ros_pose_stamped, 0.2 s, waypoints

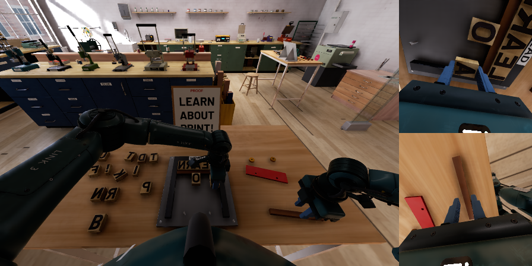R 289 -342 53, 0 0 -100, -99 12 0, 27. L 404 -61 44, 0 0 -100, 100 1 0, 48. Base. Head 0 40. Camera 114 0 534, 76 0 -64, 0 -100 0
right_pose: {position: {x: 0.2894, y: -0.3417, z: 0.0533}, orientation: {x: -0.664, y: 0.748, z: -0.002, w: 0.000}}
right_gripper: {position: 0.0268}
left_pose: {position: {x: 0.4042, y: -0.0614, z: 0.0440}, orientation: {x: 0.705, y: 0.709, z: 0.000, w: 0.001}}
left_gripper: {position: 0.0482}
base: {forward: 0.0000, left: 0.0000, turn_left: 0.000}
head: {pan: 0.000, tilt: 0.700}

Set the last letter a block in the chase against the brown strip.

right_pose: {position: {x: 0.2893, y: -0.3417, z: 0.0533}, orientation: {x: -0.664, y: 0.748, z: -0.002, w: 0.000}}
left_pose: {position: {x: 0.4041, y: -0.0612, z: 0.0347}, orientation: {x: 0.705, y: 0.709, z: 0.000, w: 0.002}}
left_gripper: {position: 0.0423}
base: {forward: -0.0002, left: 0.0002, turn_left: 0.000}
